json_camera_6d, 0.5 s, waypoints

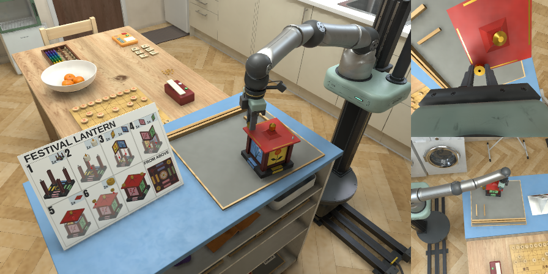R 159 -46 1127, 0 76 65, 19 64 -75, 24. Base. Camera 858, 1 -76 -65
{"arm": {"position": [0.159, -0.046, 1.127], "rotation": [0.982, -0.119, 0.145, 0.188, 0.638, -0.747], "gripper": 0.024}, "base": [0.000, 0.000, 0.000]}

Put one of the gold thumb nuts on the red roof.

{"arm": {"position": [0.159, -0.041, 1.131], "rotation": [0.982, -0.119, 0.146, 0.188, 0.638, -0.747], "gripper": 0.000}, "base": [0.000, 0.000, 0.000]}
